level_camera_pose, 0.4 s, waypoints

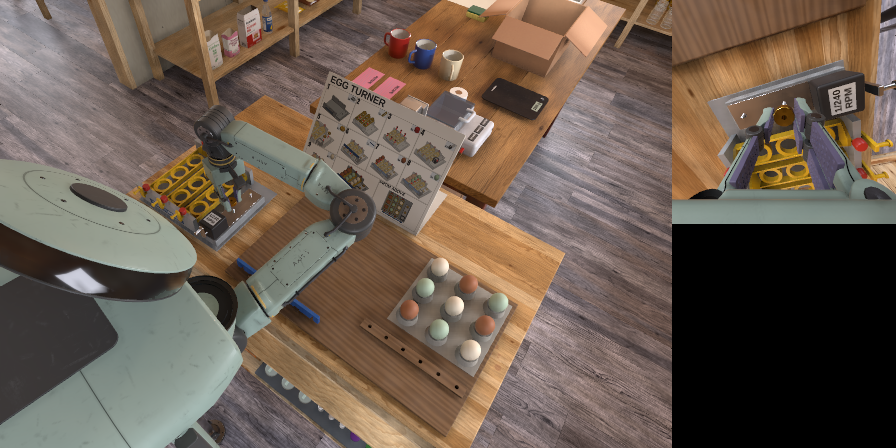R -237 895 750, 0 100 0, -79 0 -62, 25. Base. Camera 985, 3 80 60, 100 -4 0
R441724437500600500421500438025 B500500500

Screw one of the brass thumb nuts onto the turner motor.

R441726437499600500421499438000
